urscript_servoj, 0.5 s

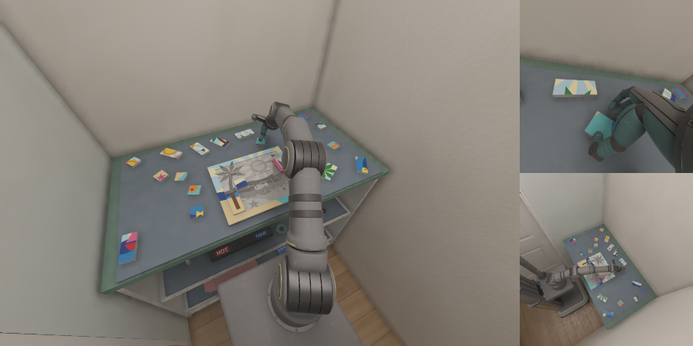R joints 28 49 10 58 7 40 14, 660 -171 38, 9 39 -91, 83 -53 -15, 30, tips 13 10 91, 13 69 92, 5 36 62. Torso joints 472. Base. Camera 12 126 583, 61 -28 -74, -41 -91 0
servoj([0.4821, 0.8622, 0.1828, 1.0134, 0.1289, 0.7059, 0.2482])
rq_move(160)
set_thumb([0.013, 0.010, 0.091])
set_index([0.013, 0.069, 0.092])
set_middle([0.005, 0.036, 0.062])
set_torso([0.472])
set_base([0.000, 0.000, 0.0000])

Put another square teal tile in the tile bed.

servoj([0.4850, 0.8647, 0.1855, 1.0360, 0.1314, 0.6796, 0.2418])
rq_move(159)
set_middle([0.005, 0.037, 0.062])
set_base([0.000, 0.000, -0.0001])
